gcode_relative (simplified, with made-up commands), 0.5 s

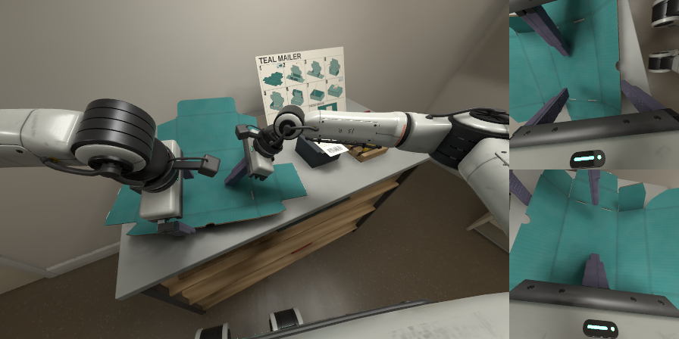R 496 3 20, 14 58 -81, 99 -3 15, 0. L 404 104 70, 33 1 -95, -95 -1 -33, 128. Base. Head -10 46. Camera 148 -14 421, 69 -12 -72, -17 -98 0

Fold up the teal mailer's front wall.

T2 G91 G1 X54.1 Y1.6 Z21.1
